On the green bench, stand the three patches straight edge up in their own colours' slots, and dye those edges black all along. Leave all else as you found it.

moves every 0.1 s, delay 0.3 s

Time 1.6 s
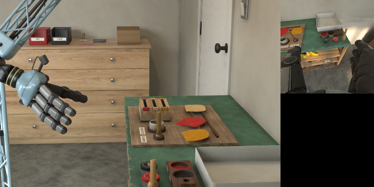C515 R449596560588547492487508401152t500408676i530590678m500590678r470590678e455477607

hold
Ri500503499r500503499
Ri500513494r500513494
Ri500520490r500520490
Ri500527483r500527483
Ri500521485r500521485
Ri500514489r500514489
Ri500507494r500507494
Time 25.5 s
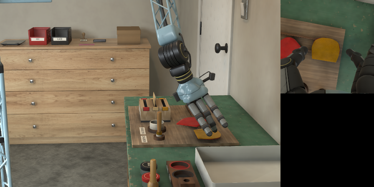C515 R558628630545589504511499401118t500429676i530624658m500570678r470625657e499472689

hold
hold
R502506500e501509501
R504512500e501515502
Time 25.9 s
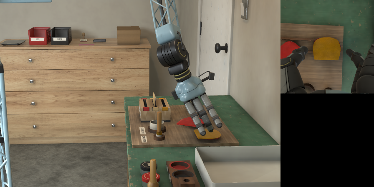C515 R558628631545589502505500400118t500429676i530624658m500570678r470625657e500471690

R506516501e502516500
R506516501
R504514501
R502512500
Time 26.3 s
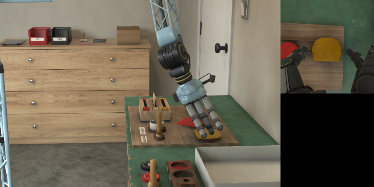C515 R559632631545589502505500400118t500429676i530624658m500570678r470625657e500476691

R500510501
R500508501
R500505501
R500502500
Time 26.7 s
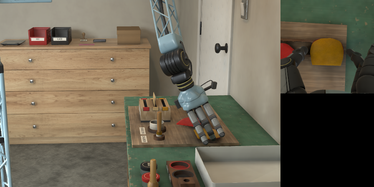C515 R560638631545589502505500400118t500429676i530624658m500570678r470625657e500480689

hold
hold
Rt500504500m500496500
Rt500508500m500492500
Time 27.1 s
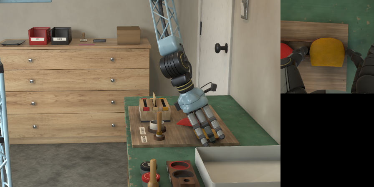C515 R560639631545589502505500400118t500428676i530624658m500570678r470625657e500481688

Rt500511500m500494500
Rt500507500m500499500
Rt500501501i500499500m500494501r500497503
Ri500497503r500493506
Ri500496504r500493506
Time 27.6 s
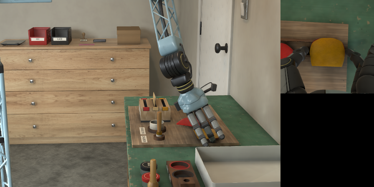C515 R560639631545589503505501400110t500433675i530624658m500566678r470625657e500481688

Ri500497502r500494505
Ri500497502r500494505
Ri500499501r500495504
Rr500497502
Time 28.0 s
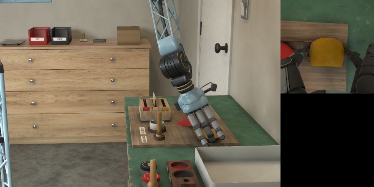C515 R560639631545589502505500400108t500433676i530619662m500565678r470619662e500481688

Ri500503498r500500499
Rr500500499
Rr500497502
Rr500495503
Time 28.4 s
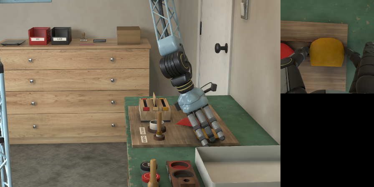C515 R560638631545589502505500400108t500433676i530615665m500565678r470613666e500481688

hold
hold
R500501502
R500500502
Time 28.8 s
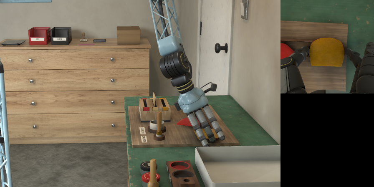C515 R560638631545589502505500400108t500433676i530616665m500565678r470610668e500481688

hold
hold
hold
hold
R500500501
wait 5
R500499501
hold
Rt500502500m500494500
Rt500503500m500495500
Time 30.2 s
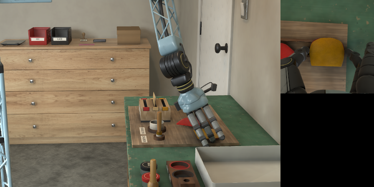C515 R560638631545589502505500400108t500433676i530616665m500564678r470608669e500481688

Rt500504500
Rm500495500
Rt500504500
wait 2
Re499494490
Re497489479
Re495484471
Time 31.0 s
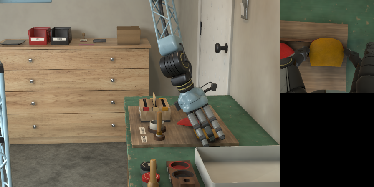C515 R560638631545589502505500400104t500434676i530616665m500561678r470608669e500481689

Re494485470
R499500500e493487468
Re492488469
Re492492469
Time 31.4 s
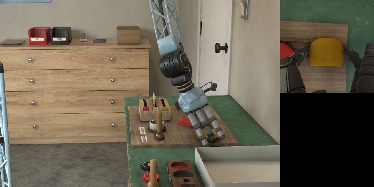C515 R560638631545589502505499400104t500434676i530616665m500562678r470608669e498476679

Re491493468
Re490493469
Re490496470
Re489496471
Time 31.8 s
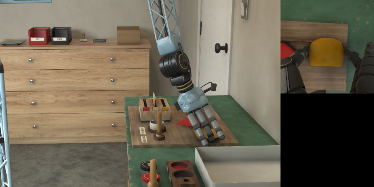C515 R560638631545589502505499400104t500434676i530616665m500562678r470608669e495472667

R500500499e489498472
Re489499474
Re489500475
Re489500477
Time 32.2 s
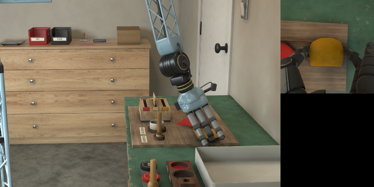C515 R560638631545589502505499400104t500434676i530616665m500562678r470608669e491470655

Re490500480
Re490502480
Re491503482
Re493502487
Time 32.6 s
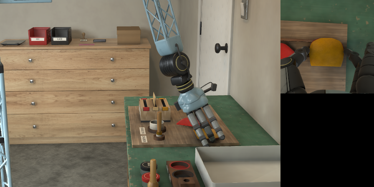C515 R560638631545589502505500400104t500434676i530616665m500562678r470608669e486470646

R499500500e493501488
Re493502488
R499496500
R500490500
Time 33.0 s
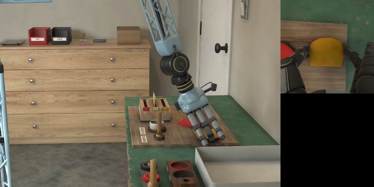C515 R560638631545589502505500400104t500434676i530616665m500562678r470608669e483470640

R500479502499499500500
R497471505498498500500
R494469510494491498500e508464524
R491474515488483496500e514467538
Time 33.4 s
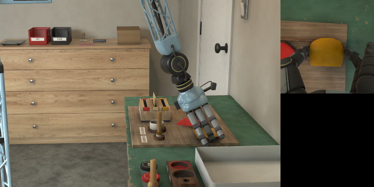C515 R560635631545589502505500400104t500434676i530616665m500562678r470608669e482467639

R488478518483476495500e518472549
R486477522480473494500e516474551
R484474524478471493500e513475550
R482474525478470493500e512479553
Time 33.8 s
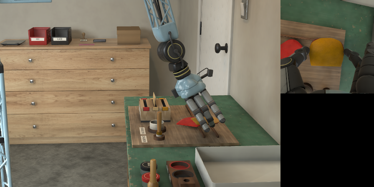C515 R557624636549587500521488403104t500434676i530616665m500562678r470608669e487453653

R482475525478470494500
R483477526478470494500
R483479526478470493500
R483481525478469493500
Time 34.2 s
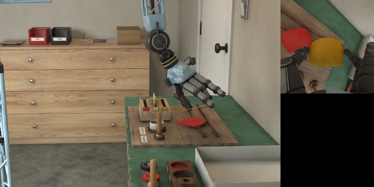C515 R551613645558581496555458428104t500434676i530616665m500561678r470608669e492444675

R483485525478470493500
R483488525478470493500
R483492526476472493500
R482495526473475493500e503526565
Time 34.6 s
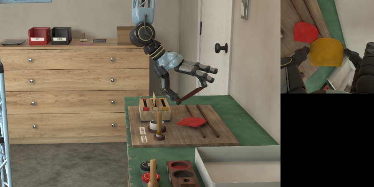C515 R544604655567575499572436474104t500434676i530616665m500561678r470608669e495444697

R483498527471477493500e500532573
R483501528470478492500e496539573
R482504527470478492500e491548572
R481508526470479492500
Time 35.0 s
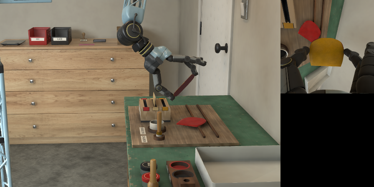C515 R537600665573568501565429526104t500434676i530616665m500561678r470608669e496453722

R482510526470479492500
R482512526470478491500
R482512525469478491500
R482513525470478492500
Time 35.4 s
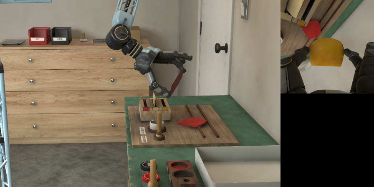C515 R530601676580559498543444571104t500434676i530616665m500561678r470608669e491472750

R484512523471480492500
R487511517475482493500
R490512512481487494500
R493515509491493497500
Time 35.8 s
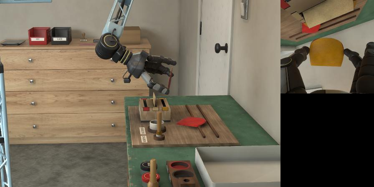C515 R523605686587550502511478597104t500434676i530616665m500561678r470608669e479496772

R495514507
R498508504500500500500
R499503501
hold
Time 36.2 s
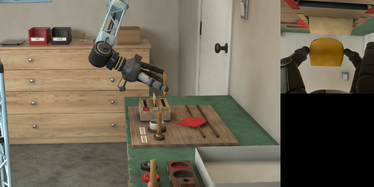C515 R520610691589545505494500600104t500434676i530616665m500561678r470608669e471508778

hold
R500508500501500499500
R499515501
R499518501500500499500
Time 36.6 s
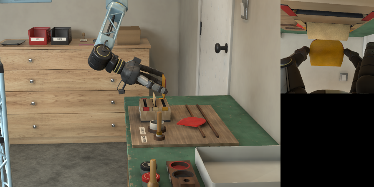C515 R519611691589545505494500600104t500434676i530616665m500561678r470608669e471508778

R499515501500500499500
R499513500
R500514500
R500516500
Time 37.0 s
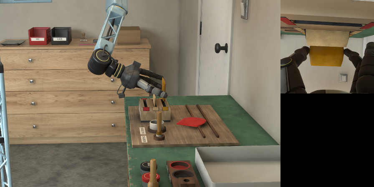C515 R519617692590544505494500600104t500434676i530616665m500561678r470608669e471513777

R500516500
R500510500
R500504499t500503500m500496500
R500500500t500501500m500499500
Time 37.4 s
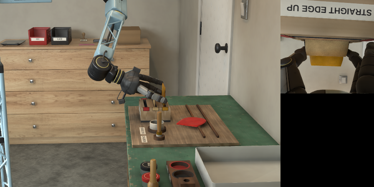C515 R519623692590543505494499600104t500434676i530616665m500561678r470608669e470518775

Rt500499500m500501500
hold
Rt500499500m500501500
Rt500498500m500501500
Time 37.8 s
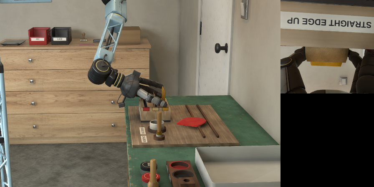C515 R519625692590543505494500600105t500434676i530616665m500562678r470608669e470519775

Rt500496500m500503500
Rt500493500i500503498m500507500r500505497
Ri500506495m500507500r500510493
Rt500497500i500506495m500505500r500511492
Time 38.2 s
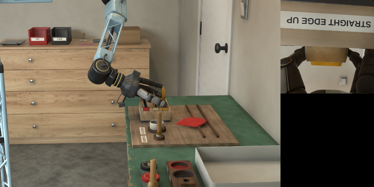C515 R519624692590543505494499600108t500432676i530616665m500564678r470608669e470519775

Rr500510493
Ri500504496r500507495
Ri500503497r500504497
hold
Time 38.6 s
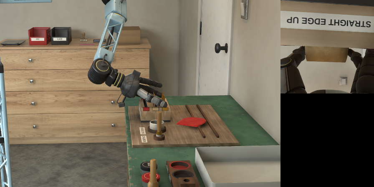C515 R519624692590543505494499600120t500427676i530621660m500570678r470618662e470519775

Ri500505496r500501499
hold
Ri500503497
hold
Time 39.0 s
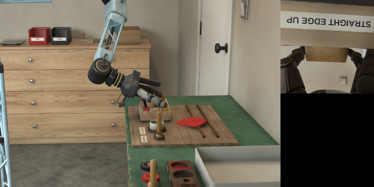C515 R519624692590543505494499600121t500427676i530622660m500571678r470624657e470519775

hold
R500491500
R500481499t500502500m500499500
R502470497501501500500t500503500i500498502m500496500r500500499
R503465493503502501500t500501500i500500501m500499500r500501498
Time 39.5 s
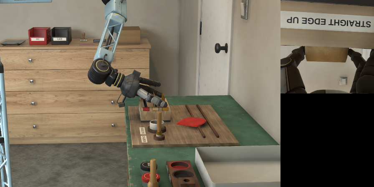C515 R519624692590543505494499600121t500427676i530625657m500571678r470623658e470518775

R507468490511507505500t500502500i500499501m500497500r500501499
R509477486520512509500t500499500i500500499m500501500
R513483481527516512500t500499500r500503497
R514484476529517513500t500499500i500504497r500505496
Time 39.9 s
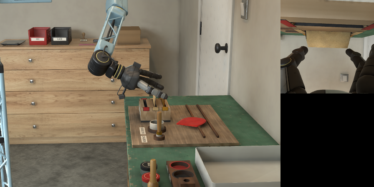C515 R520612690589544505497496600117t500428676i530625657m500569678r470620661e474506775

R516484475530517514500
R515486475531517514500i500504496e528439442
R516488474531517515500i500501499r500504496
R515492474531517515500
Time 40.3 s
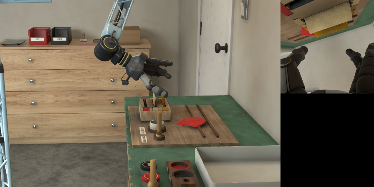C515 R525605682582557504522461590118t500428676i530623659m500569678r470621661e488481757

R515495474530518515500
R515499474529519515500r500504496
R516502475525521516500r500503497e503467443
R515505476522524517500e499473453
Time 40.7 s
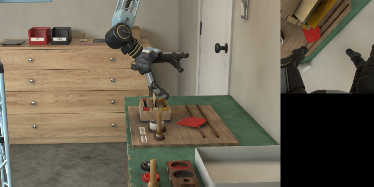C515 R531601672572568512551436557118t500428676i530625657m500569678r470622660e496460730

R515509478520525518500e497477457
R514512478519524517500e497483454
R514513478517522516500r500503497e498492457
R513514479516521515500
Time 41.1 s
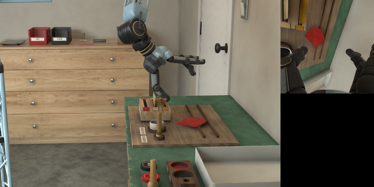C515 R537603662561578516577437512118t500428676i530625657m500569678r470621660e497449708

R512515482515520514500
R511514482515520513500r500503497
R510514482515519513500e495507457
R509515483514518513500r500503497e494509457
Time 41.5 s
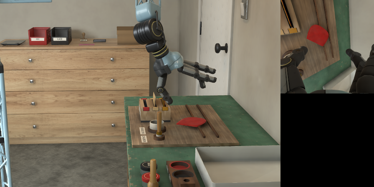C515 R543609654548586519586458473118t500428676i530625657m500569678r470620661e496447690

R509516485513517512500r500503497
R508516488510514509500r500503497
R504518494r500503497
R501516497502502501500
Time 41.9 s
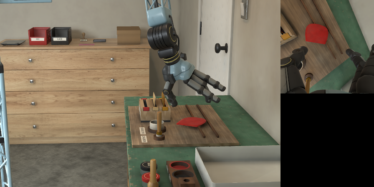C515 R546615647538589525581482444118t500428676i530625657m500569678r470618663e494452675

R500509499r500505496
hold
Rr500506495
Rr500505496
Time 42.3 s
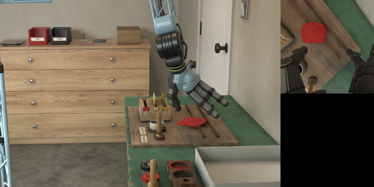C515 R548622644534589529576491436118t500428676i530625657m500569678r470616665e495459672

Rr500504496
R500501501
R501507502
R502515502
